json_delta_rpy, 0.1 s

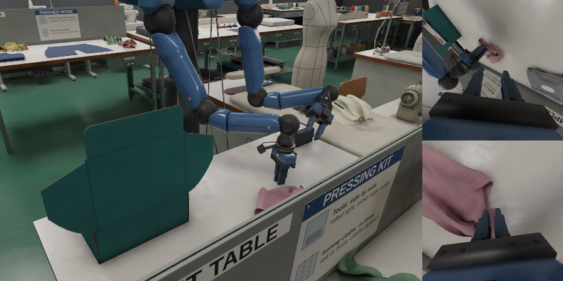R 517 29 45, 2 -4 -100, -96 29 -4, 14. L 466 257 157, 32 -79 -53, 58 60 -55, 40. Base. Camera 1165 -781 724, -71 53 -46, 59 81 3

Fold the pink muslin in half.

{"right": {"position": {"x": -0.1, "y": 0.0, "z": -3.3}, "rotation": {"roll": 0.0, "pitch": -0.7, "yaw": 0.0}, "grip": 0.10}}
